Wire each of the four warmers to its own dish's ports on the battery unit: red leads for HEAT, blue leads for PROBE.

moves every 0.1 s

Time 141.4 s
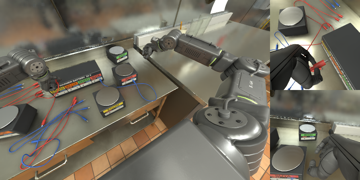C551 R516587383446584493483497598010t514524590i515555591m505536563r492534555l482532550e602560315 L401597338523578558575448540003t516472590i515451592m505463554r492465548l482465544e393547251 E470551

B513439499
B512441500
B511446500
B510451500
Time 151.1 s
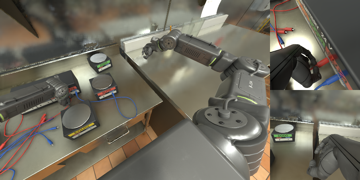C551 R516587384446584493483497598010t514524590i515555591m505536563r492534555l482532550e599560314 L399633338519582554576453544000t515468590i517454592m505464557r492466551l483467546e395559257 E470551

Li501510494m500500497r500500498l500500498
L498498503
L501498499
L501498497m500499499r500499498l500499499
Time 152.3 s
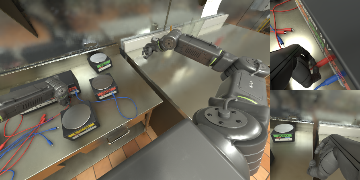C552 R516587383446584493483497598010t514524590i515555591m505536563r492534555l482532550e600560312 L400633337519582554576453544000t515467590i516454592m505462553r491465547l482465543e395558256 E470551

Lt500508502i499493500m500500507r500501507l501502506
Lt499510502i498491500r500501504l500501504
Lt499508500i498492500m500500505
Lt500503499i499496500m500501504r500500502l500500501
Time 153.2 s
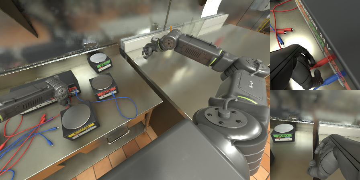C552 R516587383446584493483497598010t514524590i515555591m505536563r492534555l482532550e600560312 L399633338519582554576453544010t515476590i514445592m505464562r492466555l482467550e395558256 E470551

L498492494
L500484490e494489494
L502475487e492481491
L504467486
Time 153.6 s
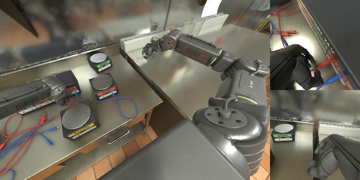C552 R516587383446584493483497598010t514524590i515555591m505536563r492534555l482532550e600560312 L400628335519582555576453544010t515476590i514445592m505464562r492466555l482467550e393555254 E470551

L506461487
L505468489500500500500
hold
hold
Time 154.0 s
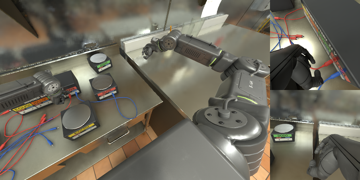C552 R516587383446584493483497598010t514524590i515555591m505536563r492534555l482532550e600560312 L401619332519581555576453544010t515476590i514445592m505464562r492466555l482467550e391550250 E470551

L500497498
hold
hold
R491511491500495500500 L498484498500501500500
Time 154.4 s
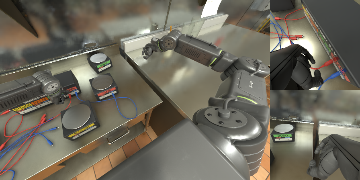C552 R516587383446584493483497598010t514524590i515555591m505536563r492534555l482532550e600560312 L401619332519582555576453544010t515476590i514445592m505464562r492466555l482467550e390549250 E470551

R483522484500489499500 L495468496500504502500e498477493
R476531478500485499500 L484456489499511505500e494467484
R476531478500485499500 L472453481499519509500e488466471
R482523483500489499500 L461459472499527512500e482473457
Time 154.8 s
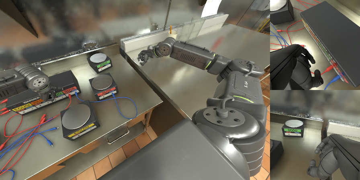C552 R509596377449584485469498595010t514524590i515555591m505536563r492534555l482532550e598562313 L396606329521583552584458534010t515476590i514445592m505464562r492466555l482467550e388541245 E470551

L456468467500532515500e479485449
R496504494 L454480463501535516500e477498440
L454487461503536516500
L455491459505536516500
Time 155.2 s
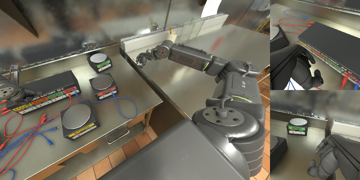C552 R508598376450585483465498594010t514524590i515555591m505536563r492534555l482532550e597564314 L381599318525586544596473498010t515476590i514445592m505464562r492466555l482467550e381538228 E470551

L457491457507536515500
L460486456509536514500
L462481456511535513500
L466476459511532511500
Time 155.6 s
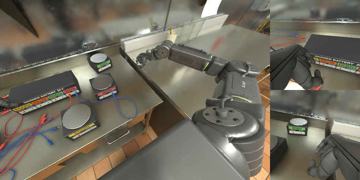C551 R508599376450585483465498594010t514524590i515555591m505536563r492534555l482532550e598564314 L369595305529586542591489459010t515476590i514445592m505464562r492466555l482467550e378543204 E470551

L471475463511528509500
L477477470509523507500
L483481477508518505500
L490488485505511504500
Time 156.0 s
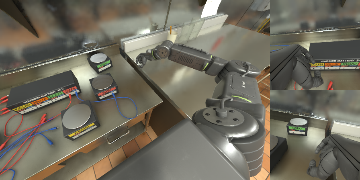C551 R508599376450585483465498594010t514524590i515555591m505536563r492534555l482532550e597564315 L361588296533584543578500438010t515476590i514445592m505464562r492466555l482467550e379547189 E470551

L495493492
hold
L500499498500501500500
hold
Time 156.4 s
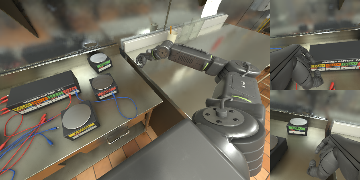C551 R508599376450585483465498594010t514524590i515555591m505536563r492534555l482532550e597564314 L360587295534584543576503435010t515476590i514445592m505464562r492466555l482467550e380547187 E470551

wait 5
R501500500
L502500499
hold
hold
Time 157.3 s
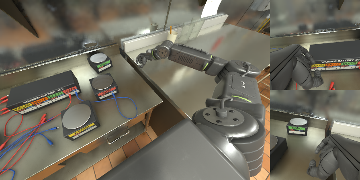C551 R508599376450585483465498594010t514524590i515555591m505536563r492534555l482532550e597564315 L360587295534584543576502435010t515476590i514445592m505464562r492466555l482467550e380547187 E470551

hold
hold
B500504500
B501512500
B503521500
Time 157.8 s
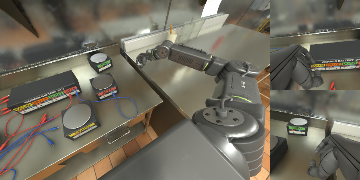C552 R507599376449585483465498594010t514524590i515555591m505536563r492534555l482532550e596564314 L360587294534584542576502435010t515476590i514445592m505464562r492466555l482467550e378547186 E470551

B504529501
B504537501
B505545501
L499499498 B505551501
